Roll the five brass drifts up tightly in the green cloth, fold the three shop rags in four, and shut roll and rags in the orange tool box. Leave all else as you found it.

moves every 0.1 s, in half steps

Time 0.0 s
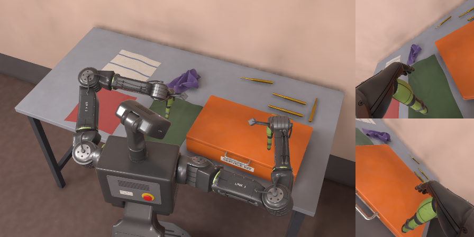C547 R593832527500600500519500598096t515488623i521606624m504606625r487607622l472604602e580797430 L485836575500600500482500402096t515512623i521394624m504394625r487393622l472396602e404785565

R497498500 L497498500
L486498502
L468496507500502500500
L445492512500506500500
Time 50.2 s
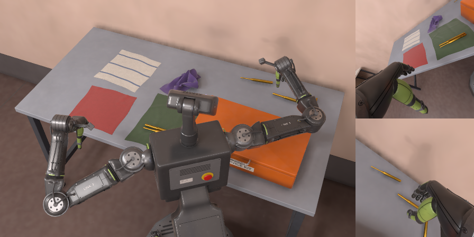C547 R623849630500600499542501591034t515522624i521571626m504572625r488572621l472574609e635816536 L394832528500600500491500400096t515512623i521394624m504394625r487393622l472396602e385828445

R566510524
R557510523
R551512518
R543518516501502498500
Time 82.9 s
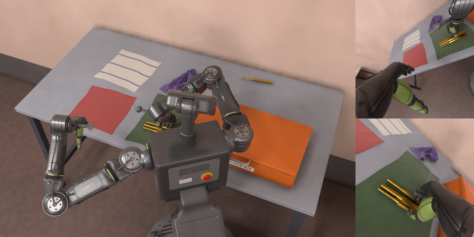C547 R476880582497600492534509593032t515523624i521570625m504570625r488571622l472573609e535803587 L394832528500600500491500400096t515512623i521394624m504394625r487393622l472396602e385828445

R504444501t500498500e506464495
R507428505501502498500e512454494
R520422514e528454495
R535424523500504500500e547458499
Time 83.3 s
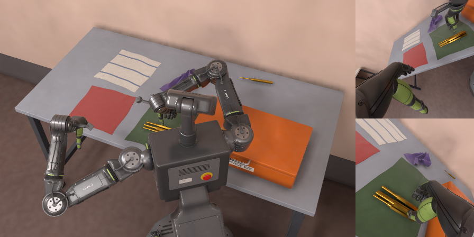C547 R479865584497600492536508593034t515522624i521571625m504571625r488572622l472573609e539794586 L394832528500600500491500400096t515512623i521394624m504394625r487393622l472396602e385827445

R553428535e566460500
R567436544500504500500
R573448549500504500500
R573462546500504500500
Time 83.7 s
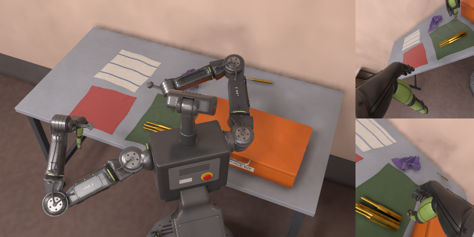C547 R491853593497600492538509592034t515522624i521571625m504571625r488572622l472573609e556787586 L394832528500600500490500400096t515512623i521394624m504394625r487393622l472396602e385827445

R571474545
R568486543501500498500
R569492544504498498500e569498490
R574492545504498498500e569500485
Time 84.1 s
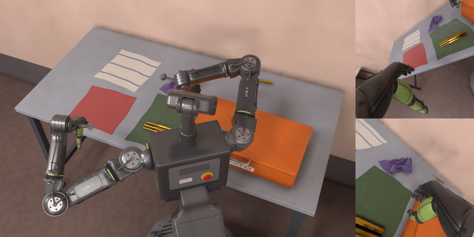C547 R508850603497600494538507592034t515522624i521571625m504571625r488572622l472573609e573787585 L394832528500600500491500400096t515512623i521394624m504394625r487393622l472396602e385827445

R577492544504498498500e573506483
R578494545504498498500e573510480
R578494545504498498500e572512477
R580496546e570514473
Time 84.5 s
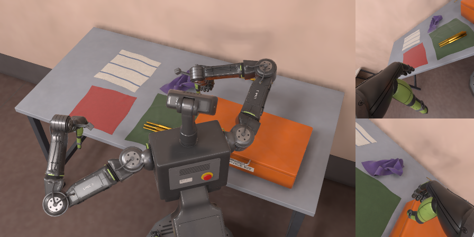C547 R525849613499600496537504593034t515522624i521571625m504571625r488572622l472573609e589789581 L394832528500600500491500400096t515512623i521394624m504394625r487393622l472396602e385827445

R580496546504498498500
R580496549506498499500
R579496548506498499500
R579498548
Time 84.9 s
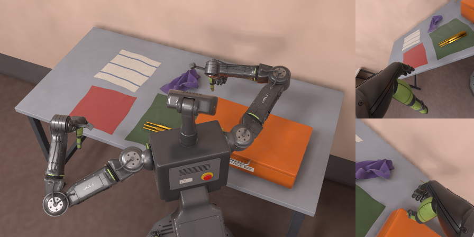C547 R542848624500600499535501594034t515522624i521571625m504571625r488572622l472573609e603793574 L394832528500600500491500400096t515512623i521394624m504394625r487393622l472396602e385828445

R576500549503498500500e545516471
R575500550503496500500e540516472
R576500551501496498500e536518474
R578504552501496498500e532518476
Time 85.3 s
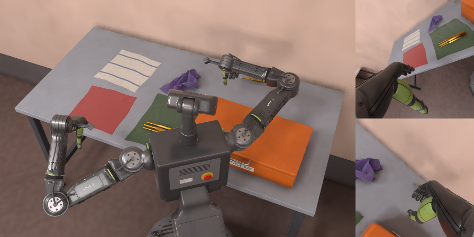C547 R558848635500600500533500594034t515522624i521571625m504571625r488572622l472573609e612797568 L394832528500600500491500400096t515512623i521394624m504394625r487393622l472396602e385828445

R578506552500496500500
R578510552500496500500
R577512554502496501500
R576512556502496501500
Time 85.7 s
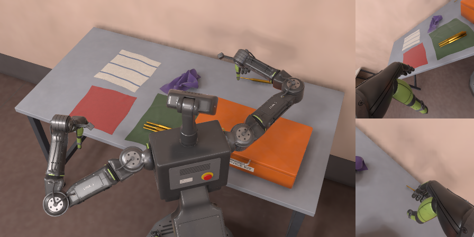C547 R575851647500600500530501596034t515522624i521571625m504571625r488572622l472573609e617801565 L394832528500600500491500400096t515512623i521394624m504394625r487393622l472396602e385827444

R572516553501496498500
R571518552501496498500e500506500
R569522551502496501500e497506505
R562520551502496501500
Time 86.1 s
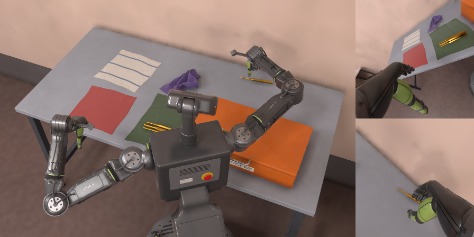C547 R591856658500600499526501596034t515522624i521571625m504571625r488572622l472573609e617803565 L394832528500600500491500400096t515512623i521394624m504394625r487393622l472396602e385828445

R557524547501496498500
R551528546501496498500
R546538542
R542552542502498501500
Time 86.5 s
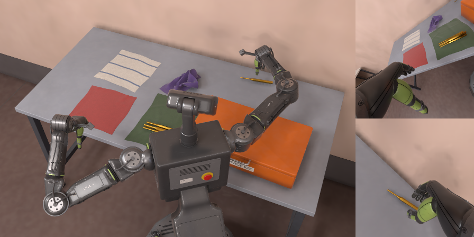C547 R602863668500600499524501597034t515522624i521571625m504571625r488572622l472573609e613807570 L394832528500600500491500400096t515512623i521394624m504394625r487393622l472396602e385828445

R536560535
R528560530
R519550521
R512536514
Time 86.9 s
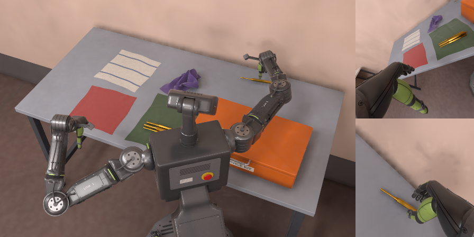C547 R608875674500600500524500597034t515522624i521571625m504571625r488572622l472573609e608813575 L394832529500600500491500400096t515512623i521394624m504394625r487393622l472396602e385828445

R507520507
hold
hold
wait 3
R498498499
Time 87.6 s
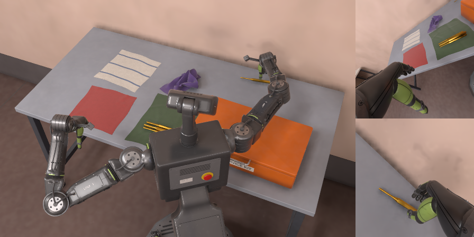C547 R608877674500600500524500597034t515522624i521571625m504571625r488572622l472573609e606815576 L394832528500600500491500400096t515512623i521394624m504394625r487393622l472396602e385828445

hold
hold
R500504500
R500510500e495500504
R501518498e495502504
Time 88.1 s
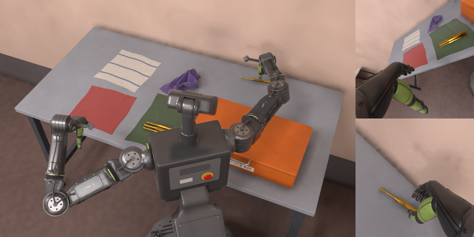C547 R608878674500600500524500597034t515522624i521571625m504571625r488572622l472573609e606815576 L394832528500600500491500400096t515512623i521394624m504394625r487393622l472396602e385827445

R501522498
R501526498
R501524498
R501522498
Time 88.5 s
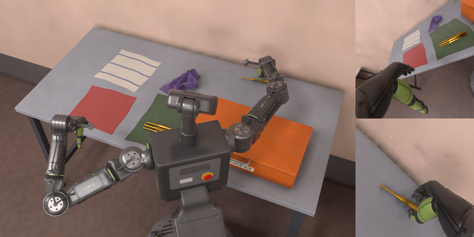C547 R608884674500600500524500597034t515522624i521571625m504571625r488572622l472573609e605817577 L394832528500600500491500400096t515512623i521394624m504394625r487393622l472396602e385828445

R501518498
R498514499
R498508499
R500504500
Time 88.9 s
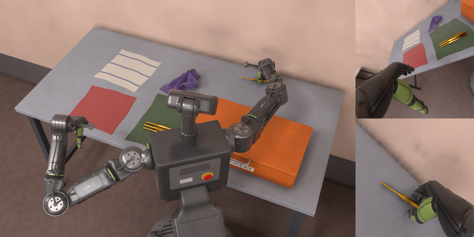C547 R608887674500600500524500597034t515522624i521571625m504571625r488572622l472573609e605819577 L394832528500600500491500400096t515512623i521394624m504394625r487393622l472396602e385828445

R501502498
hold
hold
Rt500505500i500496500m500495500r500495500l500495500
hold
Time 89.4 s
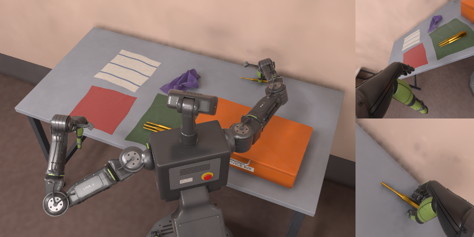C547 R608887674500600500524500597033t515523624i521571625m504570625r488571622l472573609e605819577 L394832528500600500491500400096t515512623i521394624m504394625r487393622l472396602e385828445

Ri500496500m500495500r500495500l501495500
Rt500505500i500496500m500495500r500495500l501495500
Rt500505500i500496500m500495500r500495500l500495500
Rt500505500i500496500m500495500r500495500l500495500
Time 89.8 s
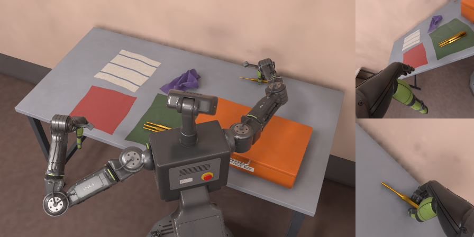C547 R608887674500600500524500597022t515527625i521565625m504564626r488564622l473565609e605819577 L394832528500600500491500400096t515512623i521394624m504394625r487393622l472396602e385828445

Rt500506500i500496500m500499500r500495500l500495500
Rt500506500i500496501r500495500l500495500
Rt500502499i500496500r500495500l500495500
Ri500494500r500495500l500495500
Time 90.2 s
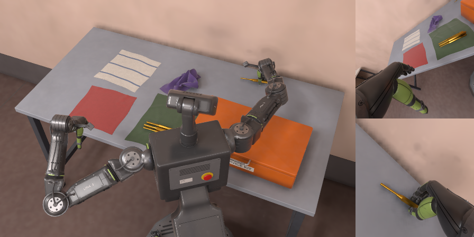C547 R608887674500600500524500597016t515531625i521561626m504562626r488559622l472560609e605819577 L394832528500600500491500400096t515512623i521394624m504394625r487393622l472396602e385828445

Ri500493500r500500499l500495500
Ri500498500m500499500r500499499
Rt501511498i500497498m500497499r500498499l500501500
Rt502519495i500493496m500495498r500499500
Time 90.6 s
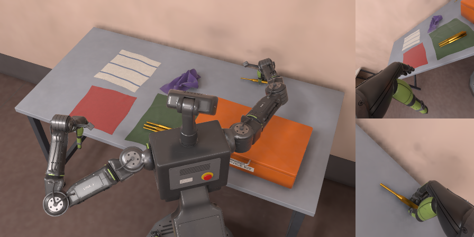C547 R608887674500600501524499597015t515530624i521558626m504561625r488557621l472555609e605819577 L394832528500600500491500400096t515512623i521394624m504394625r487393622l472396602e385828445

Rt503524492i499490495m500494497r500498499
Rt502521492i499488495r501497499
Rt502520493i499487495l500499500
Rm501496499
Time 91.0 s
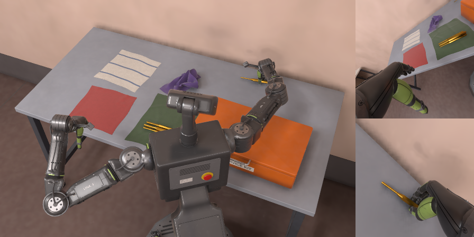C547 R608887674500600500524500597011t515533624i521559625m504559624r488557622l472556609e605819577 L394832528500600500491500400096t515512623i521394624m504394625r487393622l472396602e385828445

hold
hold
R501498498
R501494498
R500486500
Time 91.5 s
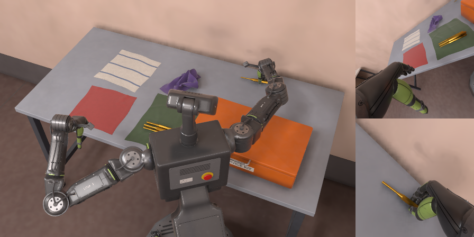C547 R608886674500600500524500597011t516533624i521559625m504559625r488557622l472556609e605819577 L394832529500600500491500400096t515512623i521394624m504394625r487393622l472396602e385828445

R500478500
R498470499
R500464497
R497456493
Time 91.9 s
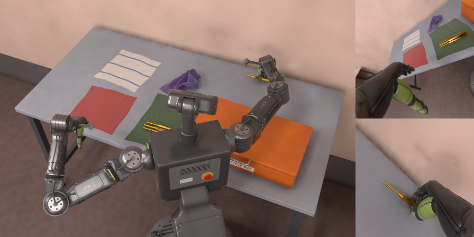C547 R608881674500600500524500597011t516533624i521559625m505559625r488556621l472556609e606817576 L394832529500600500491500400096t515512623i521394624m504394625r487393622l472396602e385828445

R492450487
R484440477
R477432469498502499500e526458474
R468432463497502500500
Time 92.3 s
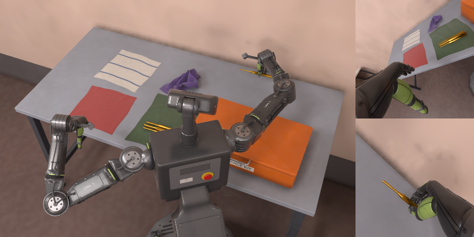C547 R604868669500600500525500597011t516533624i521559625m505559625r488556621l472556609e611810572 L394832529500600500491500400096t515512623i521394624m504394625r487393622l472396602e385827445

R456438459494502501500t500520493r500497499
R446444455493504503500
R437446453
R431452452494502501500
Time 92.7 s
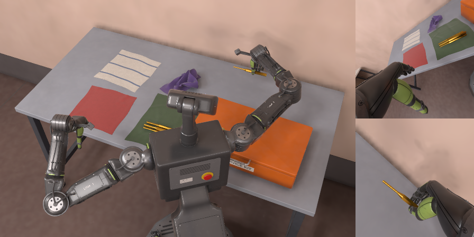C547 R592857659499600497526503596011t515533624i521559625m505559625r488556621l472556609e615804567 L394832528500600500491500400096t515512623i521394624m504394625r487393622l472396602e385827445

R427456451493502503500
R422462450493504503500e494478501
R421468449494504501500e489474505
R420476451493502500500e484476508
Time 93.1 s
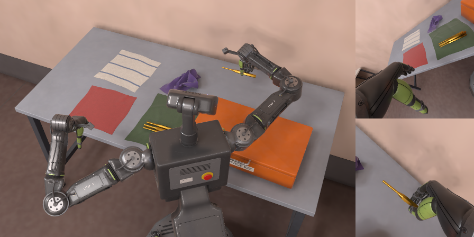C547 R575849649498600493529507595011t515533624i521559625m505559625r488556621l472556609e615800566 L394832528500600500491500400096t515512623i521394624m504394625r487393622l472396602e385827445

R420482454493502503500e482482512
R423490456493502503500e480484515
R425496457494502501500e476482517
R424498459494500501500
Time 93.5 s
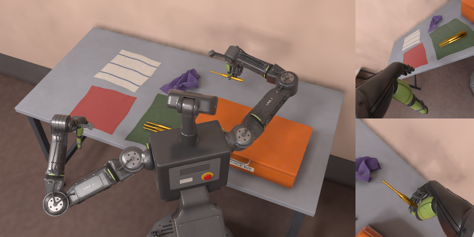C547 R559848639497599489530511595011t515533624i521559625m505559625r488556621l472556609e611796569 L394832528500600500491500400096t515512623i521394624m504394625r487393622l472396602e385828445

R421498459494500501500
R420498461493500503500t500519493r500496498
R417498461
R419500462496500502500e452480527
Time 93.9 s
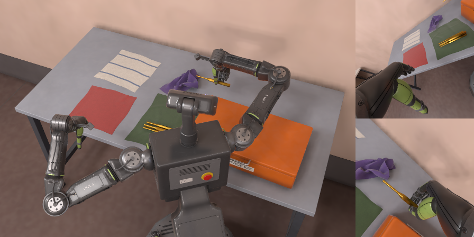C547 R541848631496599486530515594011t515533624i521559625m505559625r487556621l472556609e603793574 L394832528500600500491500400096t515512623i521394624m504394625r487393622l472396602e385828445

R419498462494502501500
R420498461494502501500
R419498458495500504500
R424498459495500504500
